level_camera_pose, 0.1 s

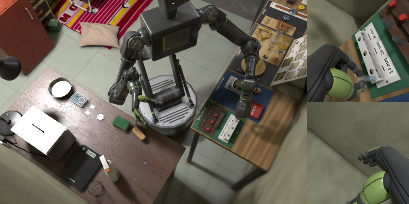R -39 1090 483, 83 7 -56, -55 -5 -83, 96, tips 15 -12 123, 21 106 124, 4 106 125, -13 107 122, -28 104 102. L 445 1462 626, 26 97 1, 40 -11 91, 1, tips 15 -35 124, 16 -58 125, 6 -44 63, -10 -41 56, -22 -41 51. Base. Camera 2338, -3 90 44, 100 3 0
R490772371583507444445495417096t500500500i500500500m500500500r500500500l500500500 L611866406526597501540489591001t500500500i500500500m500500500r500500500l500500500 B500500500

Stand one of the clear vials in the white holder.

R490772371583507444445494417096 L612866406526596501540488591000t501493498i501509497m500499499r500498499
